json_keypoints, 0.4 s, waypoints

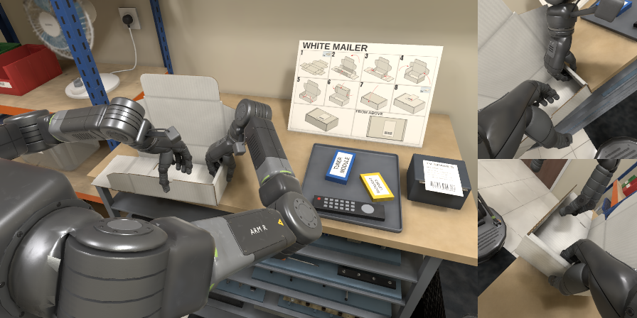R 507 -109 875, 3 -7 -100, -15 99 -7, 4, tips 16 35 125, 21 55 124, 4 54 125, -12 53 122, -27 52 109. L 392 -37 957, -14 -5 -99, -99 10 14, 71, tips 15 -4 124, 21 -89 126, 4 -90 125, -13 -91 121, -27 -91 109. Base. Camera -97 -415 1470, 72 31 -62, 34 -94 -7
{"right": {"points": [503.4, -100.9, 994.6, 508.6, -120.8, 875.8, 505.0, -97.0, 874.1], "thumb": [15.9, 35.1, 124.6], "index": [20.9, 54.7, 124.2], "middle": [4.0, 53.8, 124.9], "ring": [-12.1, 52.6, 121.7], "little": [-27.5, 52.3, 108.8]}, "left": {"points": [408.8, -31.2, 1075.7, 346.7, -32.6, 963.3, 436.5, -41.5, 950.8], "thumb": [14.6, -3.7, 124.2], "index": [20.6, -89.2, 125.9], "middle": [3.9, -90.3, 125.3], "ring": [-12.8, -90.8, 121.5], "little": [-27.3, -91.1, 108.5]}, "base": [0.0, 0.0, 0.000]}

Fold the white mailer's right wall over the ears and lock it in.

{"right": {"points": [505.1, -100.2, 994.2, 509.1, -118.9, 875.3, 506.3, -99.1, 873.8], "thumb": [16.0, 52.2, 118.6], "index": [20.5, 47.8, 121.4], "middle": [4.4, 48.4, 122.3], "ring": [-12.5, 50.5, 120.7], "little": [-26.7, 52.0, 108.4]}, "left": {"points": [392.8, -83.0, 1055.7, 360.2, -96.9, 932.2, 451.2, -103.7, 943.2], "thumb": [14.8, -3.7, 124.2], "index": [20.9, -91.0, 125.0], "middle": [3.8, -90.2, 125.4], "ring": [-12.7, -90.8, 121.4], "little": [-27.4, -92.0, 108.5]}, "base": [0.0, 0.7, 0.000]}
